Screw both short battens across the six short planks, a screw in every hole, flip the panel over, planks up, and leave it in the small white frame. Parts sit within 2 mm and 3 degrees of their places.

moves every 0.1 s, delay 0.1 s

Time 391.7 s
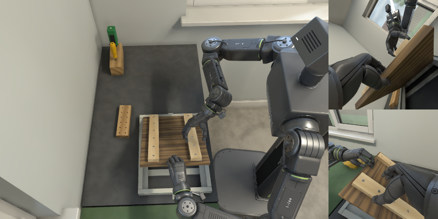C557 R528749378502582443400500496057t513505604i518574605m503574605r490574602l477574592e553726478 L508758355477562575502577436011t513477605i518453606m502453605r489454603l476457592e587747288

R510484571511500500500e524458556 L501487500495499499500
R511491574513500500500 L501475499490499499500
R511495575514500500500 L501464496486500500500e491465477
R512496575514500500500 L502458494483500500500
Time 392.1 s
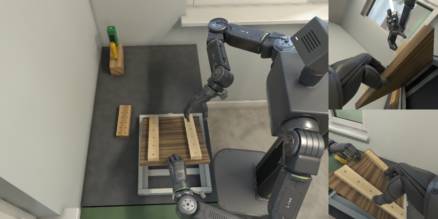C557 R530744400501588452400500497057t513505604i518574605m503574605r490574602l477574592e559713495 L508754355477566571502574432011t513477605i518453606m504453605r489454603l476457592e586746287

R512497575514500500500 L502454492482500500500
R512497575514500500500 L502454493482499499500
R512498575514500500500 L502455493482499500500
R510498575514500500500e564482537 L502458494482500500500
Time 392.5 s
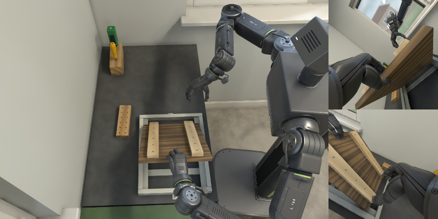C557 R533744423501594465400500497057t513505604i518574605m503574605r490574602l477574592e574707511 L508742353477578559501560420011t513477605i518453606m504453605r489454603l476457592e583733280

R509498575514500500500e566483532 L502460494482500500500t504458477m500509496r501509495l501501499
R510498575514500500500e567488525 L502463493482500500500
R512498574514500500500e567491520 L502465493482499500500
R514497574514500500500 L502467493482500500500
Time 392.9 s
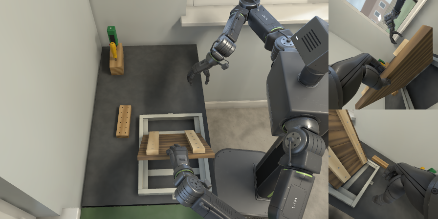C557 R536743450500598481400500497057t513505604i518574605m503574605r490574602l477574592e600701523 L508730350478588541501542409011t513477605i518452606m503453605r489455602l477457592e578721277

R513497573514500500500 L502469494482500500500
R512497570513500500500 L502471494482500500500e480480505
R510498559511500500500 L502473494482500500500e480477505
R508499546509500500500 L501475494482501500500e481475505
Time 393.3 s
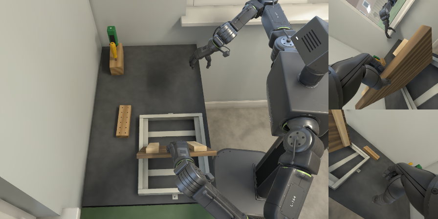C557 R539743470500600493400500496057t513505604i518574605m503574605r490574602l477574592e616699526 L508722348478594526500527404011t513477605i517452606m503453605r489455602l477457592e573717278

R506499528 L502477494482501500500e481473506
R503499515 L502479495481502500500e486467503
L502482495482502501500e490459501
Re499500499 L502484495482502501500e494453501
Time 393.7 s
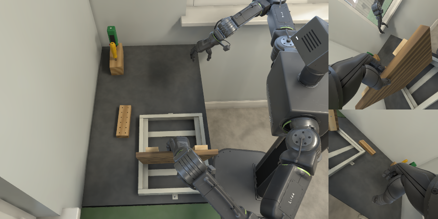C557 R540742479500600499400500496057t513505604i518574605m503574605r490574602l477574592e625698526 L508716346479597508498508400011t513476605i517452606m503453606r489455602l477457592e568709279

L502486494482502501500e497450502
L502487494483502500500e498453503
L502489495484501500500e499458504
L502491496487501500500e499465505
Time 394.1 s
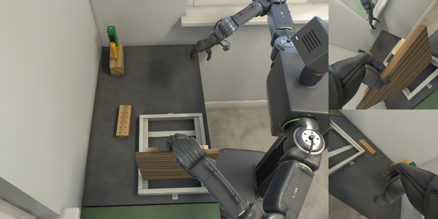C557 R540743479500600500400500496057t513505604i518574605m503574605r490574602l477574592e625698526 L508714344479597490495489401011t514476605i517451606m503452606r489455602l477457591e566695280

L502495502489501501500t502460477i498526487m501510494l501501500e497474506
L502498509491500501500e493480509
L502501519491500500500e487480514
L502501527490500500500e483476519
